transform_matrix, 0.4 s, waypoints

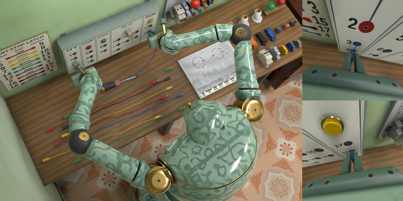R 649 -185 990, 69 -10 -71, -15 -99 0, 11. L 706 191 942, 68 -10 -72, -14 -99 0, 11. Base. Camera 17 493 2606, 21 -27 -94, -60 -79 10
right matrix: 0.707 -0.147 0.692 0.649 -0.105 -0.989 -0.104 -0.185 0.699 0.001 -0.715 0.990; gripper: 0.011
left matrix: 0.715 -0.145 0.684 0.706 -0.103 -0.989 -0.102 0.191 0.691 0.003 -0.723 0.942; gripper: 0.011
base: 0.000 0.000 0.000

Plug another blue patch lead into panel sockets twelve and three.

right matrix: 0.711 -0.154 0.686 0.648 -0.106 -0.988 -0.112 -0.186 0.695 0.007 -0.719 0.989; gripper: 0.026
left matrix: 0.700 -0.141 0.700 0.706 -0.099 -0.990 -0.100 0.192 0.707 0.001 -0.707 0.941; gripper: 0.021
base: 0.001 0.000 -0.001
